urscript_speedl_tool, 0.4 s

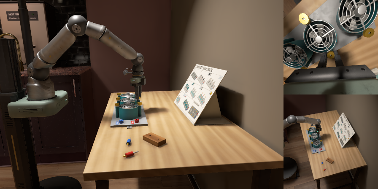R -26 282 1151, 0 100 -1, 40 0 91, 23. Camera 374, 0 23 97, 100 2 0

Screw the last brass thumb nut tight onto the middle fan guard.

speedl(in_tool([0.001, 0.000, 0.000, 0.00, 0.01, 0.72]), a=5)
rq_move(254)
